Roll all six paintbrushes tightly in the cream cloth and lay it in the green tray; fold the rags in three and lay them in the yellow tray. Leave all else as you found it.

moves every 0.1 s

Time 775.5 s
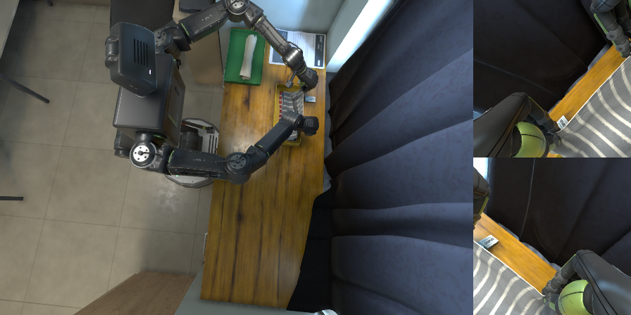C579 R580761341499599514600500505000t514542624i521549625m503552627r488547622l473549609e501696281 L581764386501600503404500530000t514457624i521448626m504451624r487454622l472451610e499695439

R508510499 L507509499
R507509498 L506509498
R504509498 L504508499
R501507499 L501507499
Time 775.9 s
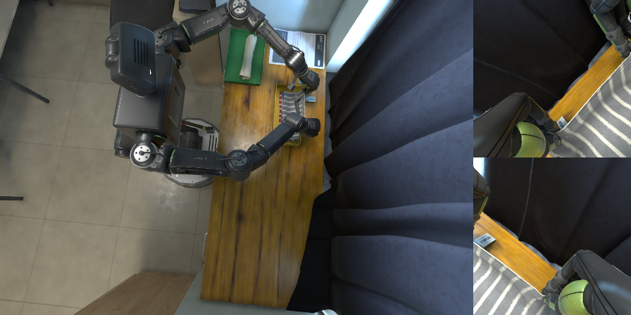C579 R583766341499599514600500505000t514542624i521549625m503552627r488547622l473549609e501700284 L584769386501600503405500530000t514457624i521448626m504451624r487454622l472451610e501698437

R499506500 L499504499
R498504500 L498503499
hold
R499499498
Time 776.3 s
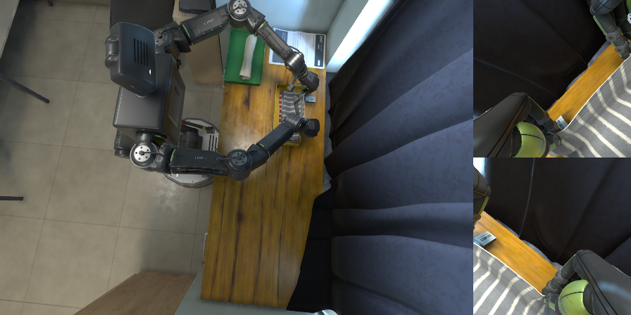C579 R583768341499599514600500505000t514542624i521549625m503552627r488547622l473549609e501702284 L584770386501600503405500530000t514457624i521448626m504451624r487454622l472451610e501699437

R499499498
hold
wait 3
R497499500 L497499500
R495500500500500499500 L496500500500500499500
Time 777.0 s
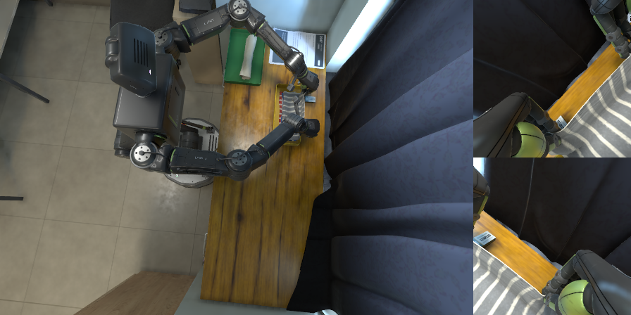C579 R583768341499599514600500505000t514542624i521549625m503552627r488547622l473549609e501702284 L583770386501600503405500530000t514457624i521448626m504451624r487454622l472451610e501699437

R493501499 L495501500
R491501499500500498500 L493501499500500498500
R488502500500500497500 L492502499500500497500
R486503500500500497500 L491502500500499497500
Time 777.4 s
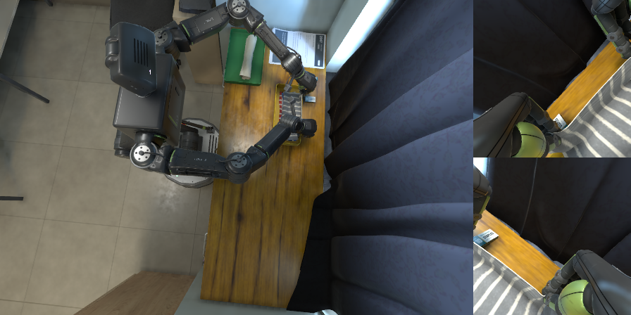C579 R580769341502599513600497505000t514542624i521549625m503552627r488547622l473549609e501700281 L581771386504600503405503530000t514457624i521448626m504451624r487454622l472451610e500699439

R486504500500500497500e499494494 L490502500500499497500
R487503500 L490502500500500497500
R487503500500500498500 L491503501500500497500
R486505500500500497500 L490504500500500497500
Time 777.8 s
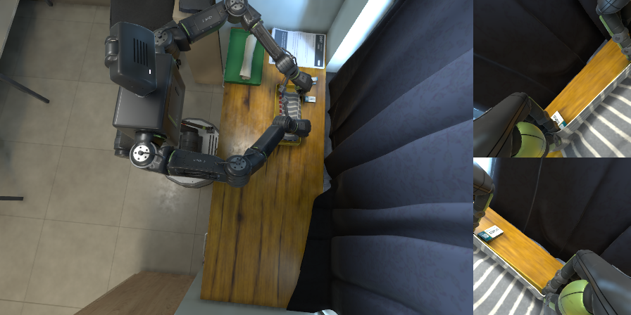C579 R574771341506599513600493505000t514542624i521549625m503552627r488547622l473549609e500698278 L578773387508600503405507529000t514457624i521448626m504451624r487454622l472451610e498700442

R487505500500500496500 L490504500500500496500
R487505499500500495500 L489504500500500495500e496504507
R487506499499500495500 L489505500500500495500e496504508
R487507500499499495500 L489505500500500495500
